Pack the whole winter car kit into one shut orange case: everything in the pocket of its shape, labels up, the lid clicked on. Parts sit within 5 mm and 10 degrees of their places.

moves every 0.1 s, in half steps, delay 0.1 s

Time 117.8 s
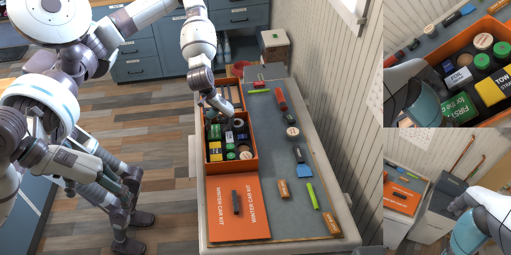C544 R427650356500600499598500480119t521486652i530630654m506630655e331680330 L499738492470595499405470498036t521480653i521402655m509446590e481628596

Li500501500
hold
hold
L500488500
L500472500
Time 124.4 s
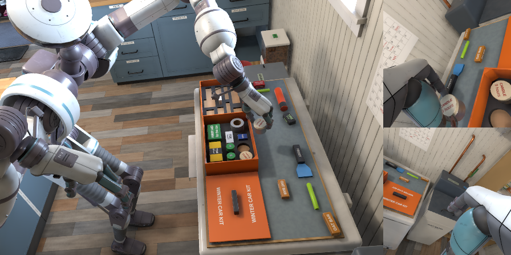C544 R427651356500600500598500480119t521486652i530630654m506630655e331680330 L537717472515598516427501568028t521475653i522410655m509445579e483619585

L438498487503536499500
L442510488502532501500
L448522489502528501500e499506506
L463540491502520501500e505514498
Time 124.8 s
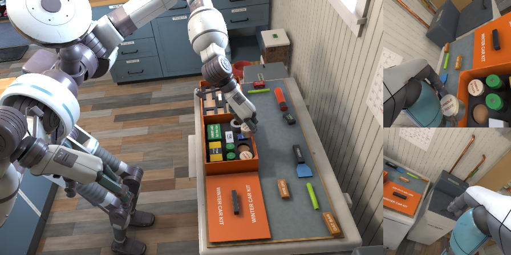C544 R427650356500600499598500480119t521486652i530630654m506630655e331680330 L525719469520597513445500583028t521475653i522410655m509445579e482619588

L483554495500510500500e511528494
L496558498
L502548501
L500534500
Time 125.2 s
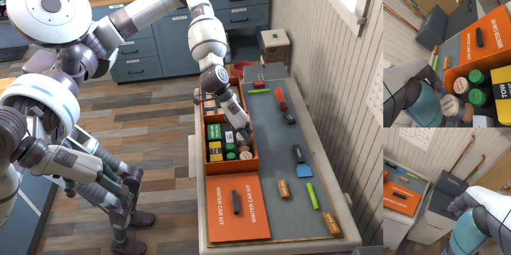C544 R427650356500600499598500480119t521486652i530630654m506630655e331680330 L523730468521597513449500586028t521475653i522410655m509445579e485626587

L500512500
hold
hold
hold
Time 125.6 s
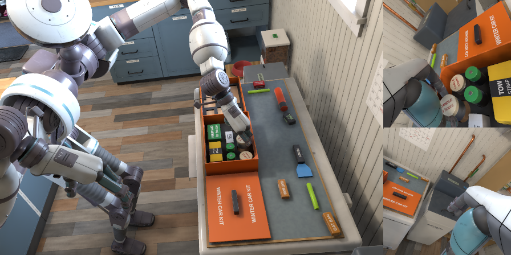C544 R427650356500600499598500480119t521486652i530630654m506630655e331680330 L523732468521597512449500586028t521475653i522410655m509445579e485628587

L501514498501500498500
L501526498502498496500
L500524500
L500512500t502488498i501511498m500499499
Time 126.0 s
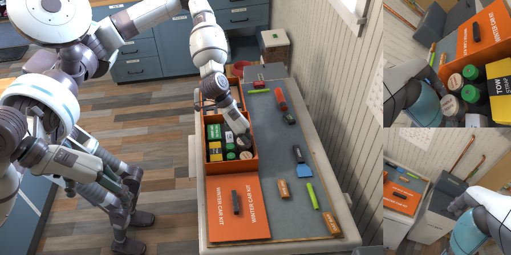C544 R427651356500600499598500480119t521486652i530630654m506630655e331680330 L523736468522597513448500585028t521475653i522410655m509445579e486631586

L497504497
L495502496
L498504499496500505500
L505506504492500509500e496502515
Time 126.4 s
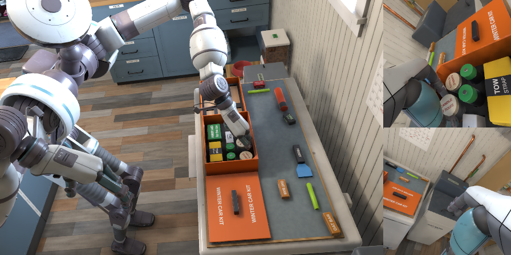C544 R427650356500600499598500480119t521486652i530630654m506630655e331680330 L523737468521597512448501585028t522475653i522410654m509444579e486632586

L509512510488500512500
L507514509488500512500
L506512507
L502508501
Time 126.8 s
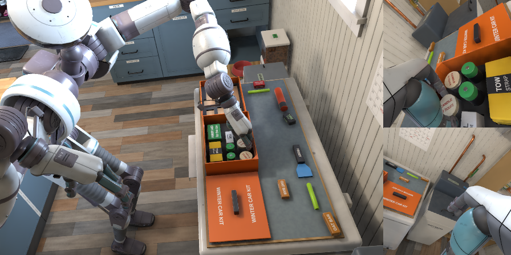C544 R427650357500600499598499480119t521486652i530630654m506630655e331680330 L524739469514599505448503585028t522475653i522410654m509444579e486634590

L499504497
hold
hold
hold
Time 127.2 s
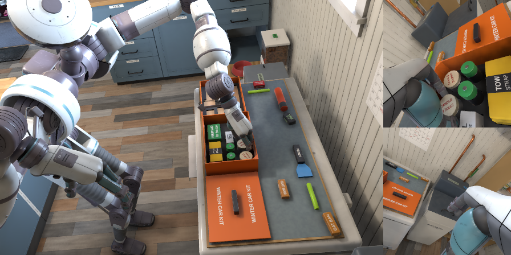C544 R427650356500600499598500480119t521486652i530630654m506630655e331680330 L524740469514599505448503585028t522475653i522410654m509444579e486635590

Lt500491499i501509499
L500500500t500497500i500503500
Lt500501500i500499500
hold
Lt500501500i500499500
Li500499500
Lt500503500i499497500
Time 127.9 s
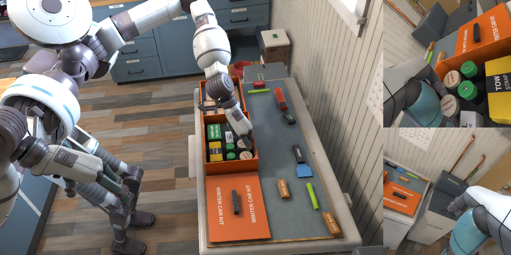C544 R427650356500600499598500480119t521486652i530630654m506630655e331680330 L524740469514599505448503585031t522478653i522408655m509444579e486635590

Lt500505500i500495500m500501504
Lt500504500m500502509
Lm500502509
Li500499500m500501509
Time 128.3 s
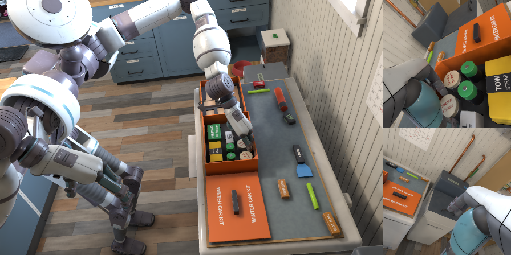C544 R427650356500600499598500480119t521486652i530630654m506630655e331680330 L524740469514599505448503585036t522481653i522403655m509446586e486635590

L500490500m500500506
L500478500t499502500
L500466500t499500500
L500458500m500500501e491464501
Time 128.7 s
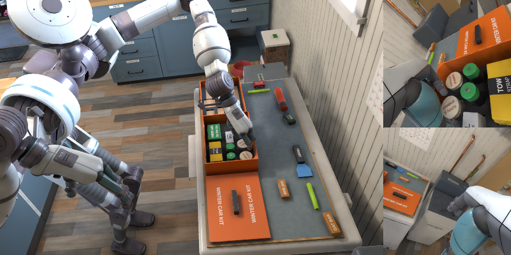C544 R427650356500600499598500480119t521486652i530630654m506630655e331680330 L524736469514599505448503585037t521482653i522403655m509446592e485632590

L500454500
L498456499
L497476501
hold
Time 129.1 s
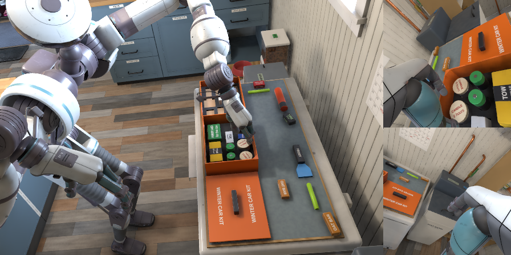C544 R427650356500600499598500480119t521486652i530630654m506630655e331680330 L523727469514599505448503585036t521481653i522403655m509446593e483626591

L502500501
hold
hold
Lt500503501i501495501m499500505
Lt500513502i504485502m498496525
